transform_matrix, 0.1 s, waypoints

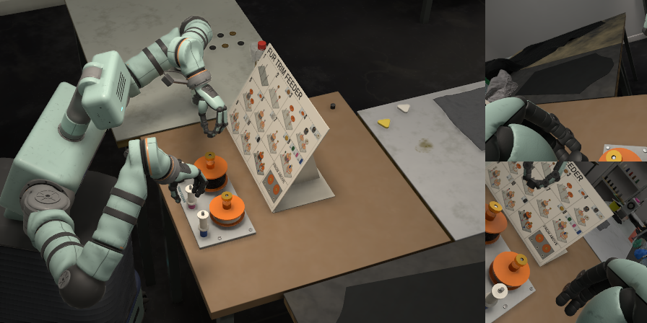R 492 -174 240, 0 1 -100, 72 70 0, 32, tips 13 17 105, 18 61 105, 3 61 105. L 499 52 241, -4 -35 -94, -95 31 -7, 8, tips 12 -28 104, 18 -50 105, 3 -47 105. Base. Camera 822 -1299 1428, -13 72 -68, 98 18 0
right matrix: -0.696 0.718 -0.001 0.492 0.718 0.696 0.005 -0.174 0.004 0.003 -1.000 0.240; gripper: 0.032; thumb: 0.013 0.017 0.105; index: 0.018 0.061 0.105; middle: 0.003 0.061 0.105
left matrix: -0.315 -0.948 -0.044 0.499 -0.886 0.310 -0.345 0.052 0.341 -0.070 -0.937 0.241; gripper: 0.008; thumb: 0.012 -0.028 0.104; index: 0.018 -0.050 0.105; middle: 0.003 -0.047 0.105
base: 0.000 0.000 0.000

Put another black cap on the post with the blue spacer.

right matrix: -0.696 0.718 -0.004 0.498 0.718 0.696 0.007 -0.176 0.008 0.001 -1.000 0.236; thumb: 0.013 0.016 0.105; index: 0.018 0.062 0.105
left matrix: -0.320 -0.946 -0.053 0.505 -0.884 0.318 -0.343 0.049 0.342 -0.063 -0.938 0.237; gripper: 0.000; thumb: 0.013 -0.036 0.102; index: 0.017 -0.044 0.103; middle: 0.004 -0.045 0.103
base: -0.002 0.000 0.001
